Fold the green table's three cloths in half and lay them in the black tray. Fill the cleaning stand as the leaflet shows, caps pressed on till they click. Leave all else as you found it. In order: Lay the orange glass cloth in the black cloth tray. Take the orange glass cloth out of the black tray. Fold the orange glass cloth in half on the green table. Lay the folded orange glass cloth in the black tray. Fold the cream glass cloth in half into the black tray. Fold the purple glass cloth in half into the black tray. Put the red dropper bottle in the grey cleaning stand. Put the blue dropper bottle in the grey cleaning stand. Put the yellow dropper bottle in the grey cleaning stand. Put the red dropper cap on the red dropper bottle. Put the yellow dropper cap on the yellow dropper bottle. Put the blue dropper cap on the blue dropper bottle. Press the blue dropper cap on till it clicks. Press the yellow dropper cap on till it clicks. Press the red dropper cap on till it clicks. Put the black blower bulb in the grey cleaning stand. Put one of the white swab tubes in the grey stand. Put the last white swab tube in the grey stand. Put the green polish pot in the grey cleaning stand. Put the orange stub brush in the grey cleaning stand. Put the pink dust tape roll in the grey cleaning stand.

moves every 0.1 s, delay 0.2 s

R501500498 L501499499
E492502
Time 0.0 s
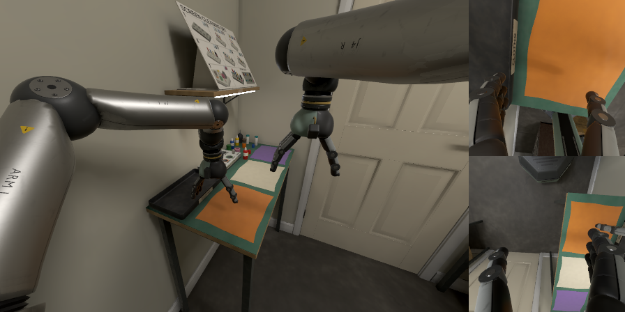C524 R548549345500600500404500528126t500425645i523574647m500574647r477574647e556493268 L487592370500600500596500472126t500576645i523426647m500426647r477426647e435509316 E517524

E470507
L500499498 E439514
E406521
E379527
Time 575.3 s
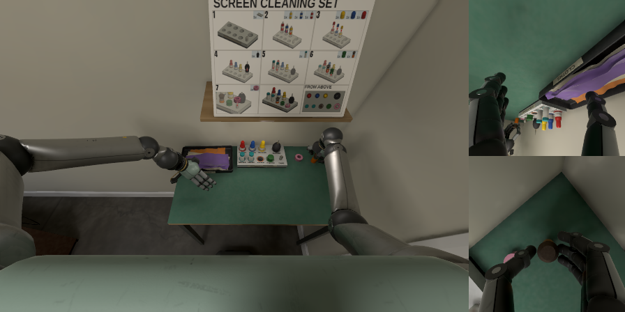C554 R615679381520594528582500443032t500474645i523525646m500524646r477525646e585623275 L467671348539589524447500585126t500575645i523426647m500426647r477426647e385566295 E500554

Rt500501500i500499500m500499500r500499500
Rt500503499i500499500m500499500r500499500
Rt500507498i500497499m500496499r500497499
Rt500512496i500495499m500494498r500495499
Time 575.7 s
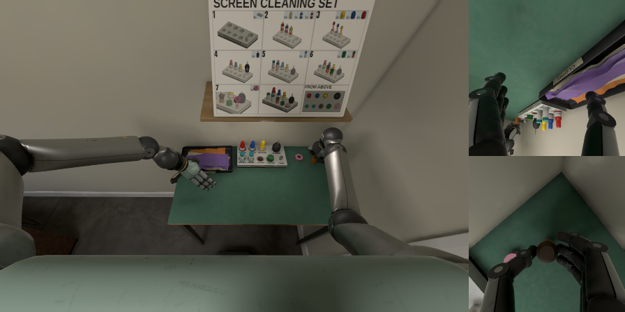C554 R615679381520594528582500443028t500477645i523523646m500522646r477523646e585623275 L467671348539589524447500585126t500575645i523426647m500426647r477426647e385566295 E500554

Rt500510497
R500498499m500492498
Rt500503500m500493499
R499494498t500501500i500501500m500494499r500501500
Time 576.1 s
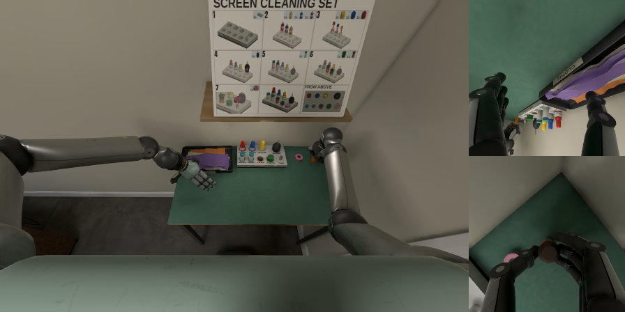C554 R615679381520594528582500443024t500482643i523519645m500524647r477519645e585623275 L467671348539589524447500585126t500575645i523426647m500426647r477426647e385566295 E500554

R498489497t500500501i500502501r500502501
R498487497t500499500m500495499
R498488496i500502501m500496499r500502501
R493488490501501500500
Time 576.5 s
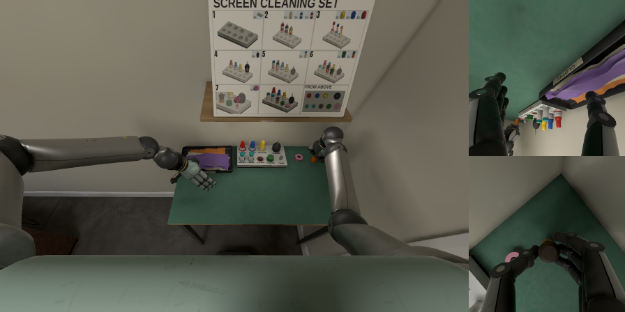C554 R615677381520594528582500443025t500481644i523519645m500523647r477519645e585624275 L467671348539589524447500585126t500575645i523426647m500426647r477426647e385566295 E500554

R486488484501503500500
R477489481501504499500t500501500i500501500r500501500
R469490481501505499500t500500501
R464494484501505499500i500501500r500501500
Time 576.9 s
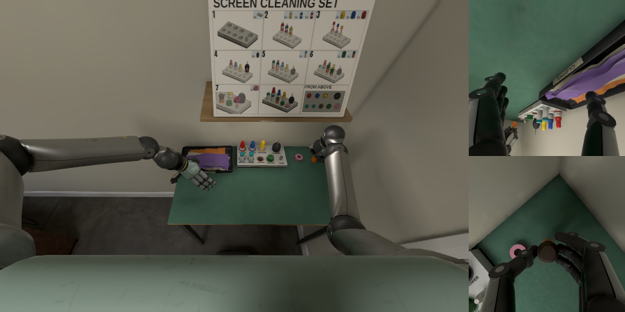C554 R612672377520594529581500441026t500479644i523521646m500523647r477520646e584626271 L467671348539589524447500585126t500575645i523426647m500426647r477426647e385566295 E500554

R462497489501506499500m500498500
R460498491500506500500t500501499
R458499492500506500500
R458499492500506500500
